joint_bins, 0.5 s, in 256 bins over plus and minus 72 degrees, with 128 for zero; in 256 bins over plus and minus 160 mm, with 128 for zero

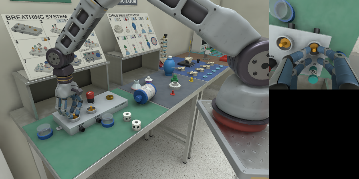R joints 11 53 84 0 43 -73, 861 -126 69, 0 0 -100, 48 88 0, 16, tips 18 -16 146, 18 16 146, -18 15 146, -18 -15 146. Torso joints 508. Base. Camera 557 488 472, 4 -91 -42, -100 -4 0

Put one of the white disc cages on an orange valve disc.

131 114 149 127 121 122 82 128 117 128 128 138 128 128 138 128 128 118 128 128 128 128 128
